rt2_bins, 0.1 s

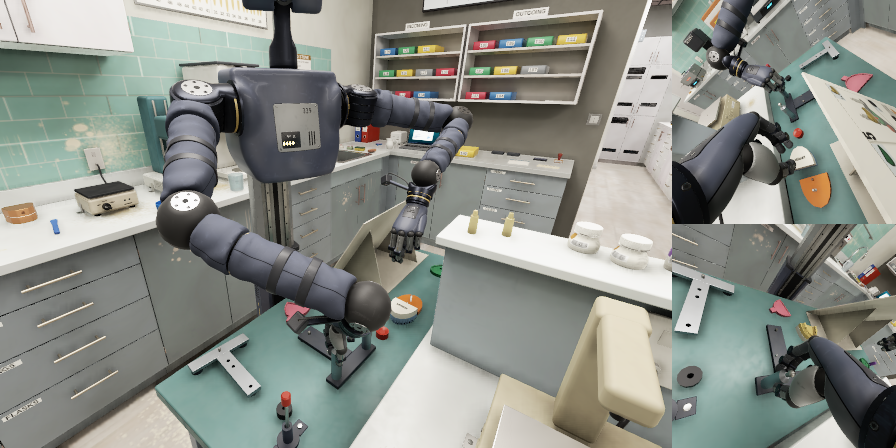R 474 -111 78, 0 0 -100, -95 32 0, 14, tips 15 33 124, 24 62 125, 6 61 125, -10 40 61, -21 40 55. L 358 160 171, 0 0 -100, -44 90 0, 16, tips 15 -31 124, 24 -62 126, 7 -62 126, -10 -40 66, -21 -39 59. Base. Camera 867 -377 566, -77 51 -39, 55 84 1

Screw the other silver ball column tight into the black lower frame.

0 128 128 128 128 128 88 255 128 128 128 128 128 128 128 128 128 128 128 128 128 128 127 128 128 128 128 128 128 211 128 128 128 128 128 128 128 128 128 128 128 128 128 128 128 128 128 128
